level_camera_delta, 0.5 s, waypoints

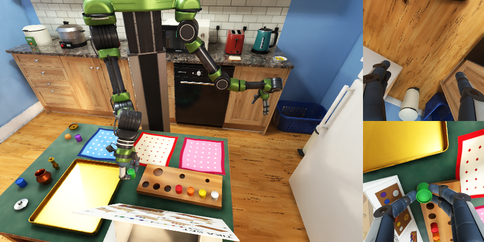R -210 625 433, 0 100 0, 29 0 96, 21, tips 0 -20 145, 12 19 146, -12 18 147. L 581 762 1095, 0 100 0, -32 0 95, 126, tips 0 75 145, 12 -74 147, -12 -74 147. Base. Camera 1534, 0 63 78, 100 0 0

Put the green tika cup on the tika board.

R637516477500484500485t500515494i500487495m500486495 L500500500 B500500500
